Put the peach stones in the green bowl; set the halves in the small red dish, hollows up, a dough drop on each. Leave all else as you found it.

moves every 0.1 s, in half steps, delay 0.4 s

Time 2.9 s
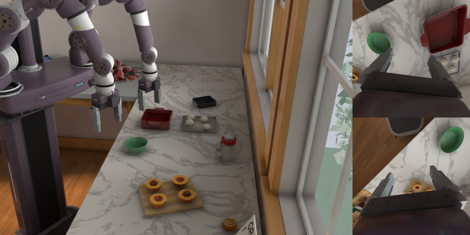C527 R441661559499600500560500580094e405545565 L475676633499600500560501580094e452552639

B524455475
B521462479
R498498504 B517470483
B512478488
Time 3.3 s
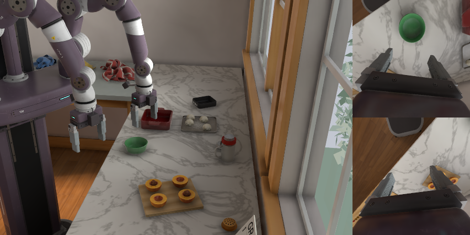C527 R431661525499600500568500574094e396545533 L472675595499600500567501574094e450552603

B507487493
hold
hold
hold
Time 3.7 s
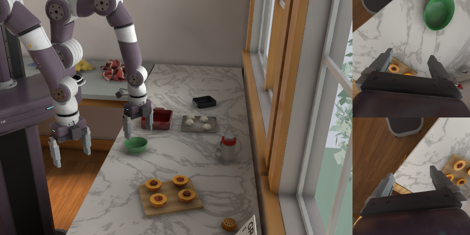C527 R423661504499600500572500570094e388545513 L469675572499600500572500570094e446552579

hold
hold
hold
hold
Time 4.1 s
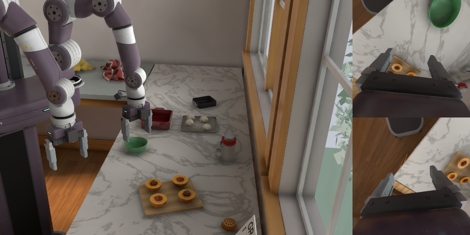C527 R422660502499600500572500569094e386545509 L468676570499600500572501569094e445552575

hold
L505506482500502500460
L516516458499502498460
L525528433499504498463
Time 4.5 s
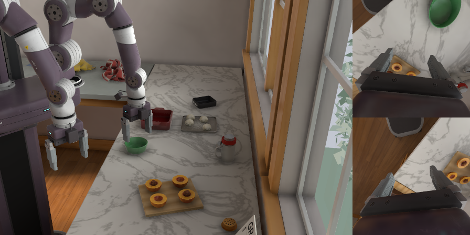C527 R422661502499600500572500569094e387545509 L468676569499600500572501569094e446552575

L533534416499506498500
L536536409499506498500
L538538408499506498500
L536540409499508498500
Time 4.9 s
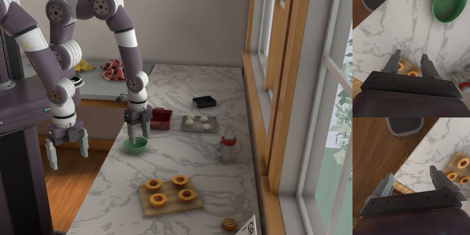C527 R422661502499600500572501569094e387545509 L471678564499600500573501568053e447554572

L532542417
L523540440497504499500
L512534463
L505522485
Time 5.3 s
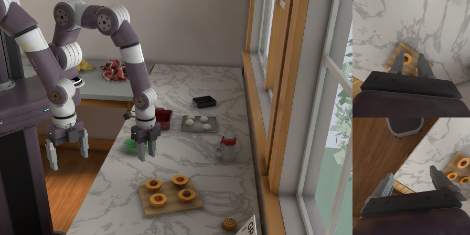C527 R422661502499600500572500569094e387545509 L479687545499600501576500565036e453564560

L501512494
L497506499
hold
hold
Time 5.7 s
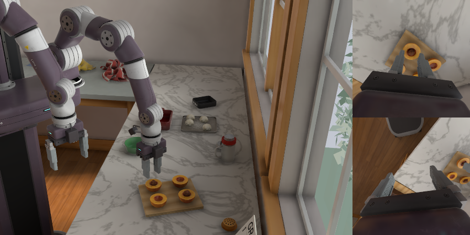C527 R422661502499600500572500569094e387545509 L483695534499600500578500563036e457574551

hold
hold
hold
L496496501
hold
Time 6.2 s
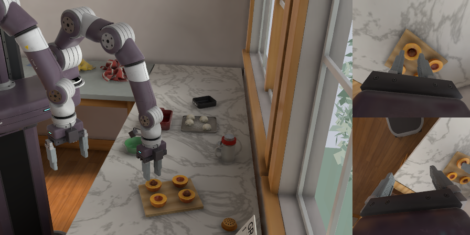C527 R422661502499600500572500569094e387545509 L484696534500600500578501563036e457576551

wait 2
L498500501
L500504500
L500506500
L500508500
L500508500
L499508498
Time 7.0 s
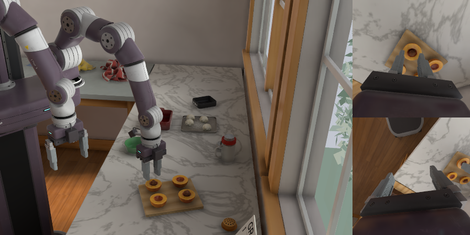C527 R422661502499600500572500569094e387545509 L483696534500600500578501563036e457576551

L499506498501502497500
L498508501
L498508501500500500500
L500508500
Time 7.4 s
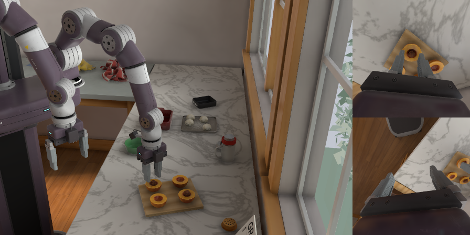C527 R422661502499600500572500569094e387545509 L484698534500600500578501563036e458578550

L502506499
L500508500
L497506499
hold
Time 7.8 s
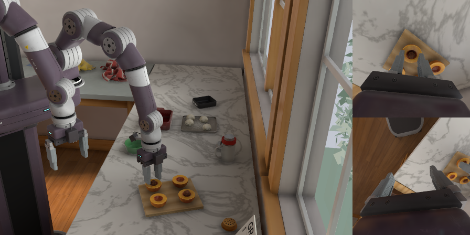C527 R422661502499600500572500569094e387545509 L484701534500600500578500563036e458580550

hold
hold
L498498501500500500478
hold
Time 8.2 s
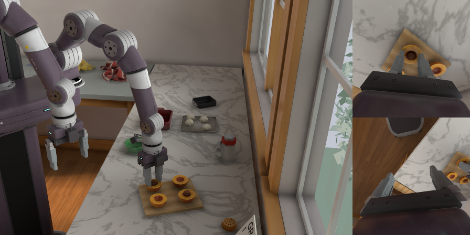C527 R422661502499600500572500569094e387545509 L484703534500600500578500563036e459581550

hold
L497498499
hold
hold
L496478505
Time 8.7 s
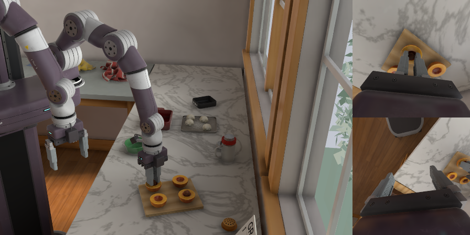C527 R422661502499600500572500569094e387545509 L484703534500600500578500563018e459582550

L493456512
L484448537
L476450566
L469466585
L468482593
L467494599
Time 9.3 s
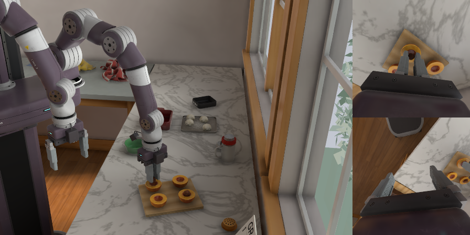C527 R422661502499600500572501569094e387545509 L484698535500600500578500563018e458578551

L467498599
L465502600
L465502600
L466504601
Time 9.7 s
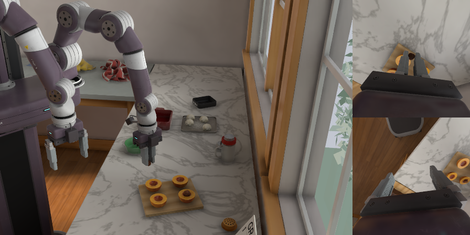C527 R422661502499600500572500569094e387545509 L479691551500600499578500563018e456568561

Re502500499 L466506601e488504573
Re503500498 L464508602e472508574
Re504500499 L463508601e469510573
L464508598504500499500e481508573
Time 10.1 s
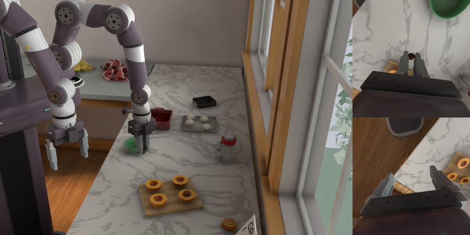C527 R422661502499600500572500569094e387545509 L472691571500600499578501563018e456566575

L468510593e490508569
L473508572e490510554
L481504551e481508536
Re500502500 L490500528e484504520
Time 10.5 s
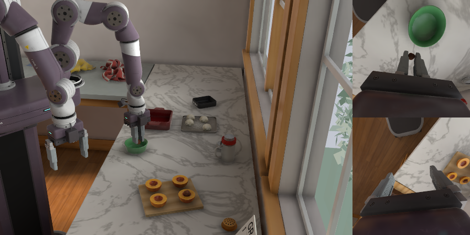C527 R422661502499600500572500569094e387545509 L465693592500600498578501563018e450567591

hold
hold
hold
hold
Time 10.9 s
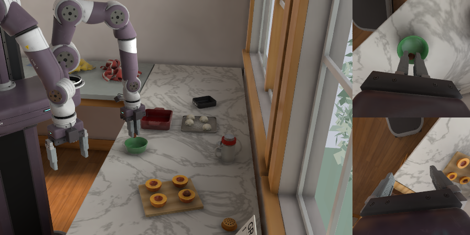C527 R422661502499600500572501569094e387545509 L460695607500600500578500563018e448568602

hold
Re502500499 L500518500e501522502
Re503500498 L503540501e504542502
Re504500499 L502548499e509548503
